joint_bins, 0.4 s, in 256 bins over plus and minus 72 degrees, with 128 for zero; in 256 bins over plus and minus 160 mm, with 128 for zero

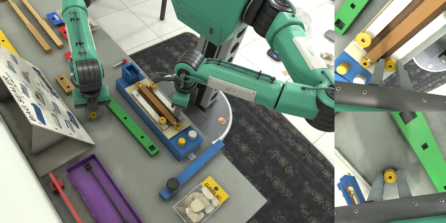R joints 80 14 -89 76 80 -87 3, 652 -10 23, 1 -1 -100, -86 51 -1, 25. L joints 98 51 -103 126 90 -82 -166, 457 205 94, 0 1 -100, -87 -50 0, 23. Torso joints 537. Base. Camera 966 497 854, -50 -33 -80, -68 72 13

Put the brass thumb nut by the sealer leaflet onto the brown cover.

130 128 129 129 130 126 118 1 129 128 128 128 129 128 183 78 128 128 128 128
